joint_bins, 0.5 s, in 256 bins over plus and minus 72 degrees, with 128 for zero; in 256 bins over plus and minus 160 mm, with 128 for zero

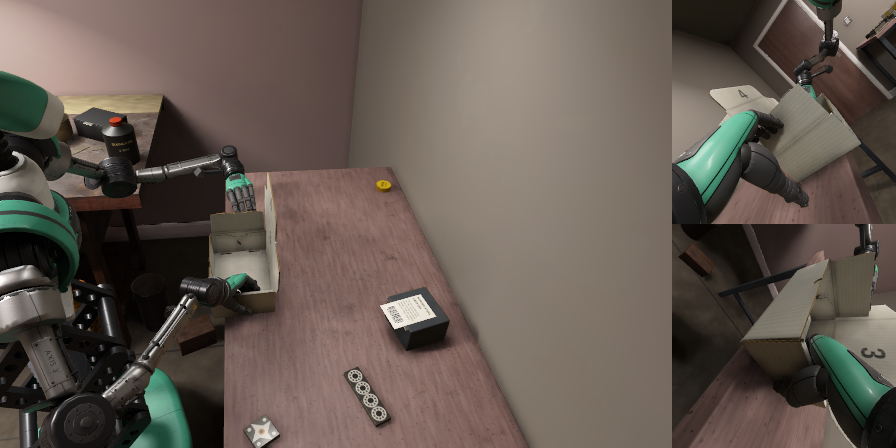R joints 5 58 -25 127 42 -49 -38, 433 -194 879, 51 -22 -83, 31 95 -7, 3, tips 16 37 124, 21 55 123, 5 55 123, -12 55 121, -28 58 109. L joints 44 18 -19 58 105 -94 -94, 518 83 946, -2 -67 -74, 22 72 -66, 96, tips 15 11 123, 21 -105 124, 4 -105 126, -13 -101 123, -27 -96 106. Torso joints 299. Base. Camera 202 -972 1805, 40 67 -63, 88 -48 6

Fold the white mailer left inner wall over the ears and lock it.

128 128 128 128 128 128 128 0 128 128 128 128 128 128 128 128 128 128 128 128 128 128 128 127 128 128 131 128 129 130 255 128 125 129 128 132 129 128 129 128 128 128 128 127 125 127 128 128 128 128
